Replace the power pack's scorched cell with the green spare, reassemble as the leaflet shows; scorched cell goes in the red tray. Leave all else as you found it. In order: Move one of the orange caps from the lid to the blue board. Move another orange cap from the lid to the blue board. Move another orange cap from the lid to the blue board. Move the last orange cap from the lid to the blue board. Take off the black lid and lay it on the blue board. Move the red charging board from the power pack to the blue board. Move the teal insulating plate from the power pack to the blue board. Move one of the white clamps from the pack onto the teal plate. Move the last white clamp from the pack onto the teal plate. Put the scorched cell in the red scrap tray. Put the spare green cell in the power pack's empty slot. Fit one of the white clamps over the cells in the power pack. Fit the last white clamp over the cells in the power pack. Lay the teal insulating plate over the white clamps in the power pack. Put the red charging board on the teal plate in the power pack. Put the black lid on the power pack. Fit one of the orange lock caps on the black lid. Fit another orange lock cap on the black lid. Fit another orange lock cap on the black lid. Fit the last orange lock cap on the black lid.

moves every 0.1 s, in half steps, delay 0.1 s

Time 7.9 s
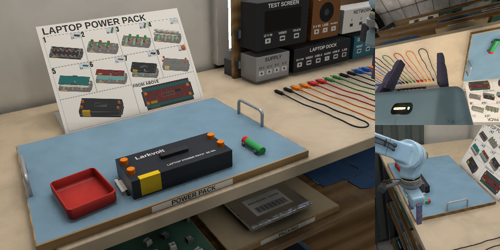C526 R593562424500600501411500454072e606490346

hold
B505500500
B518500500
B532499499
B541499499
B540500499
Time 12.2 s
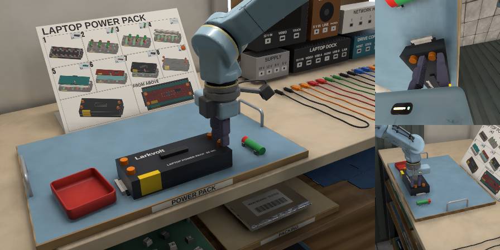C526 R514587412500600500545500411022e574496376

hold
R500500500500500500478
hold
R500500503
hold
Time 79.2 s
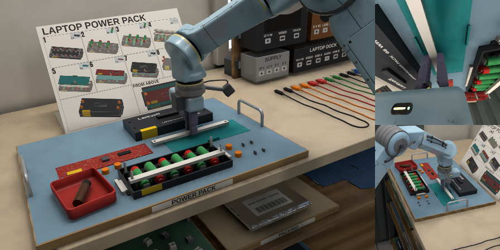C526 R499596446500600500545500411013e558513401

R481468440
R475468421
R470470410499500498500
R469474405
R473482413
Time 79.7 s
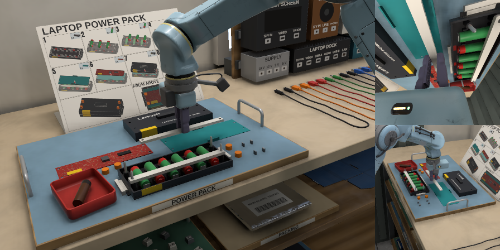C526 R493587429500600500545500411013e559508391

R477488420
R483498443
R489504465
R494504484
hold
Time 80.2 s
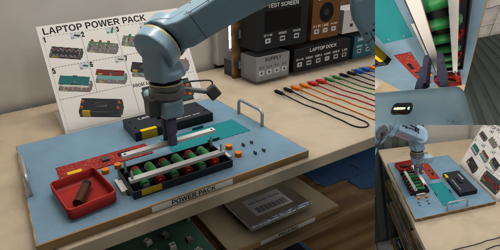C526 R488585412500600500545500411013e558505383

hold
hold
R500504500
R500510500
R500514500
R500516500
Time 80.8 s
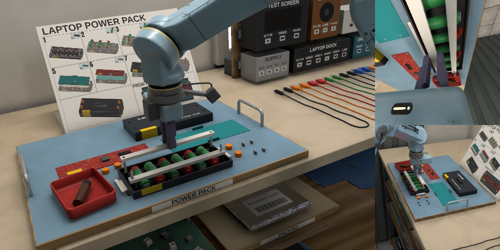C526 R487586410500600499545500411013e557505383

R500520500
R500526500
R500522500
R500514500500500500510
R502506499
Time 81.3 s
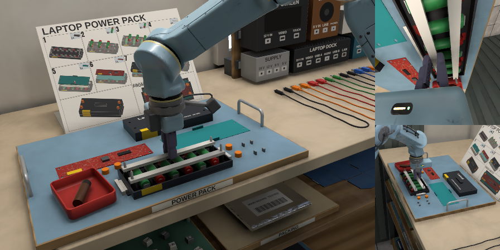C526 R487592410500600499545499411013e556506385

hold
hold
hold
hold
R500490497
R503478497500500500490
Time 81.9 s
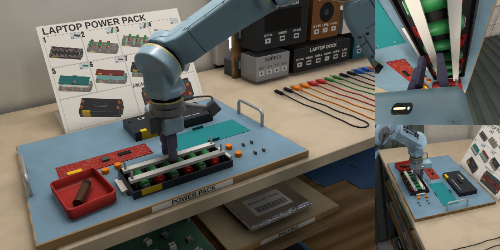C526 R488593410500600499545499411023e556506385

R512472511
R523472527
R538474544
R549476558
R560488570
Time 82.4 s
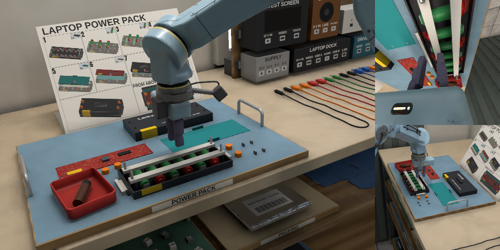C526 R492586415500600499545500411021e560504384

R562502570
R560520567
R552536561
R536540543e501508517
R524534525e498506510
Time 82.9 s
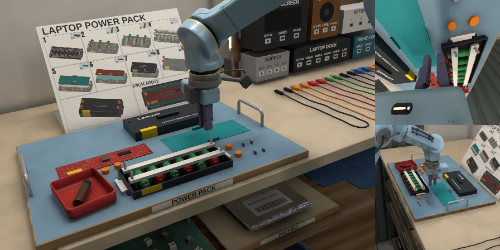C526 R508588433500600499545499411013e567503391

R509518511
R502506506
hold
hold
R502514499
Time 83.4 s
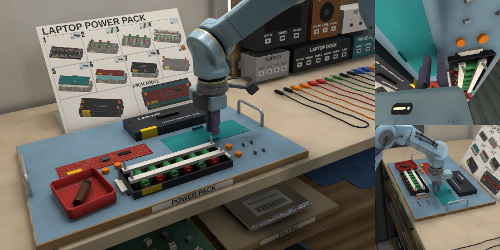C526 R511593437500600499545499411013e567505392

R500526500
R500524503
R498512504
R500506503
hold
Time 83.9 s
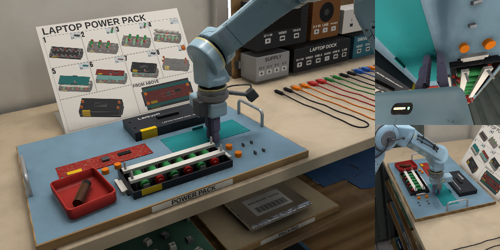C526 R511597437500600499545499411013e566506394

R500500500
R500500500501500502487
hold
hold
hold
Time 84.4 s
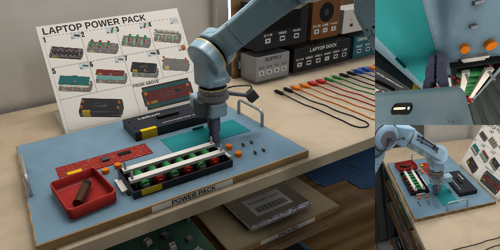C526 R511598437500600500545500411002e566506394

hold
hold
hold
hold
R498486501
R499470498
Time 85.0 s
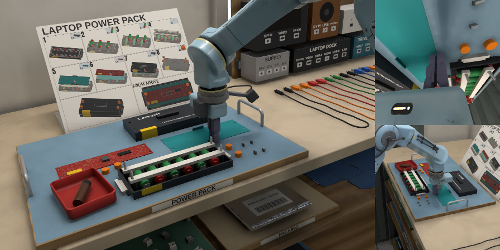C526 R511598437500600500545500411002e566506394

R494454487
R487448472
R477448451
R470454434
R465470422
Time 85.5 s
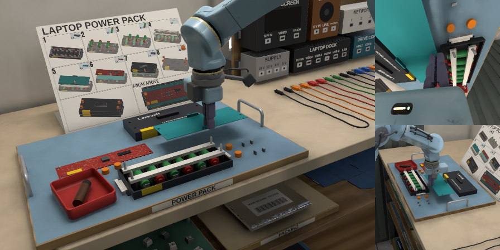C526 R508586432499600500545500411002e568502388

R465486419
R464498418
R464504421
R466510426
R471512435
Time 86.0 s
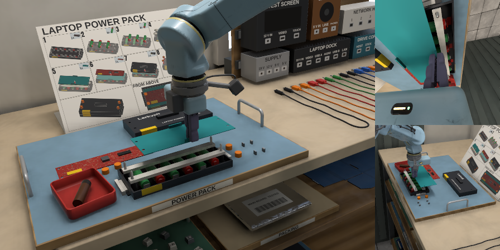C526 R498583408499600500545500411002e566499379

R481510453
R487510469
R494506487
hold
hold
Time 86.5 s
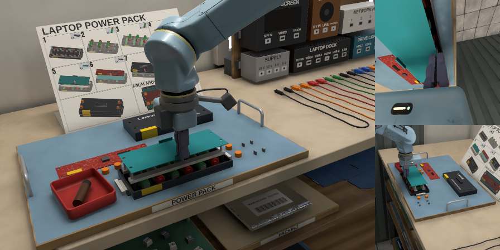C526 R494585399499600500545500411002e564500376

R500504500
R500510500502500499500
R500514500
R500514500
R500514500
R500516500
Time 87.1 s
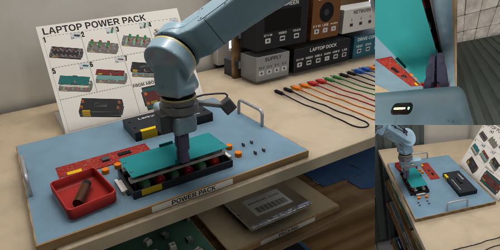C526 R494588399500600500545500411002e562500376

R500514500
R500512500499500498510
R500506500499500498507
R500502500
hold
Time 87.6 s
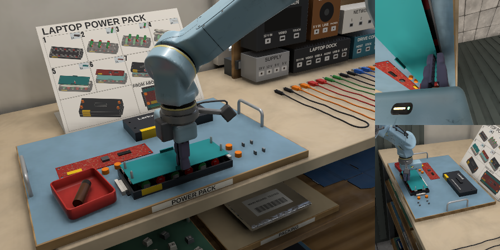C526 R494591399501600500545500411011e561501377

hold
hold
R500488497
R499478498500500500512
R487478506
R469486516
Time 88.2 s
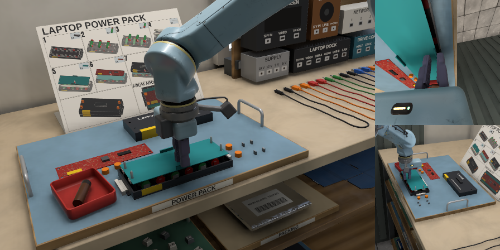C526 R494589398500600500545500411014e562501376

R445494528
R427500538
R415506546
R413510546
R411512547
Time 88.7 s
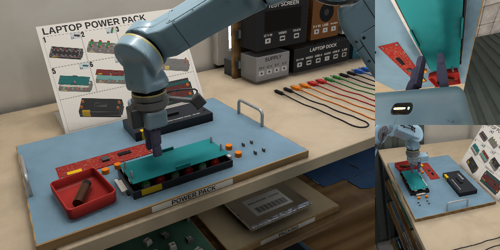C526 R478587406501600500545500411025e550509383

R414516547
R421518543
R429522537
R447518527
R466516519
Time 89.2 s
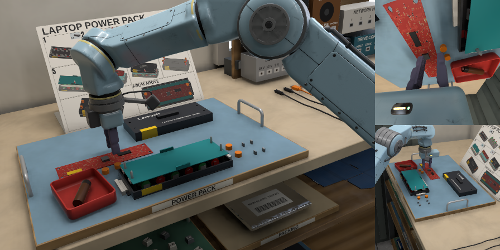C526 R458590417501600500545499411025e531529391

R487508509
hold
R500500500
hold
R500502500
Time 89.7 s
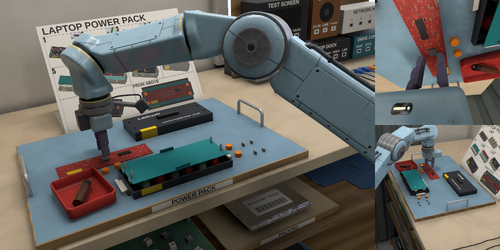C526 R451593421501600500545500411025e527535392

R500512500
R500524500
R498524501
R498512501
R500504503
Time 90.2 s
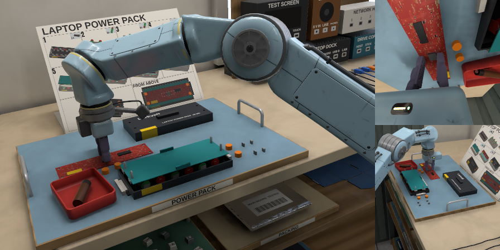C526 R451597421501600500545500411025e526535392

hold
R498500501500500500475
hold
hold
hold
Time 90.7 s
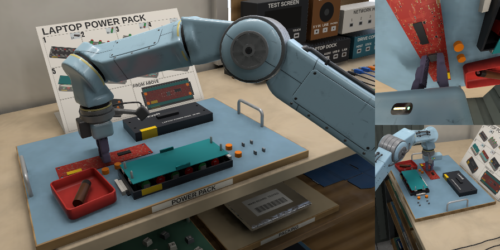C526 R451597421501600500545500411017e526536393

hold
hold
hold
hold
R500488500
R503476500
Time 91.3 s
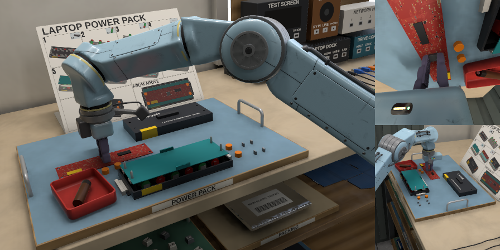C526 R451597421501600500545500411015e526536393

R515468495
R528466489
R548462480
R566464473
R578468471
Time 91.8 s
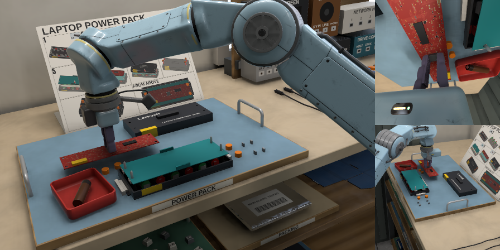C526 R457589419500600500545500411015e532527391

R579472467
R581482468500500500500
R581492468
R573500472
R565504474
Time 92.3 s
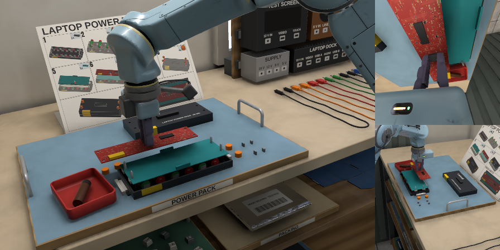C526 R479584410500600500545500411015e551509384

R547506481
R531506487
hold
R504500499
hold
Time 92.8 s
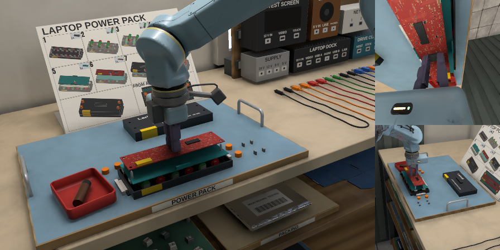C526 R490585406500600500545500411015e560503380

hold
R500504500
R499510498
R499514498
R500514500
R502514499
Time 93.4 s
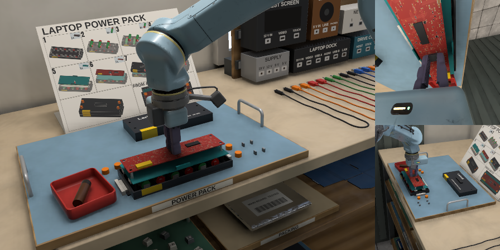C526 R490587406500600500545500411015e559503380

R500514500
R500512500
R500510500500500500510
hold
R500502500
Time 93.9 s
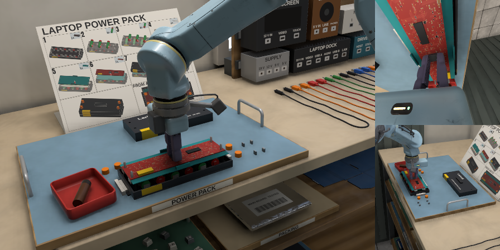C526 R490590406500600500545500411015e558504381

hold
hold
hold
R502490499
R502480499500500500497
R499478514
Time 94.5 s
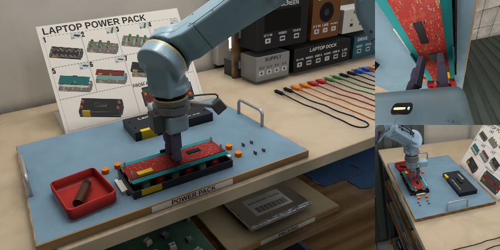C526 R490589405500600500545500411025e558504381

R497486534
R494494561
R492496580
R491500594
R491500597
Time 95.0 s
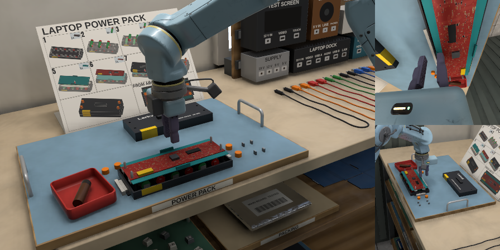C526 R489586420500600500545500411022e557506386

R489500598
R491502600
R491504597
R492502599
R491502594
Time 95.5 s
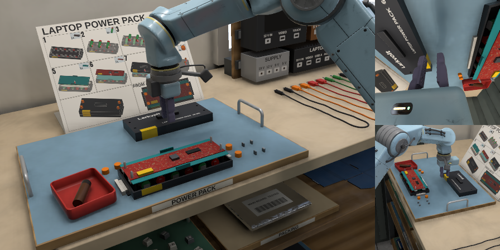C526 R486586447501600500545500411022e551517400

R492504580
R493504556
R497502537
R499500517
hold
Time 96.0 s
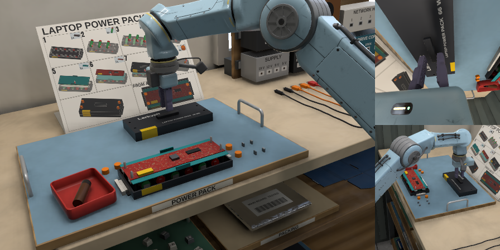C526 R484587463501600500545500411022e546530411

hold
R500500500
R500502500
R500516500498502501500
R501528502
R501524504
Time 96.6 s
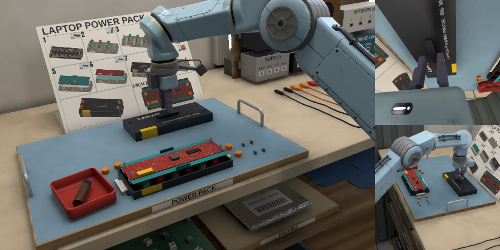C526 R484589463500600500544500410022e546530411

R500512503
R498506501
hold
hold
R500498500500500500478
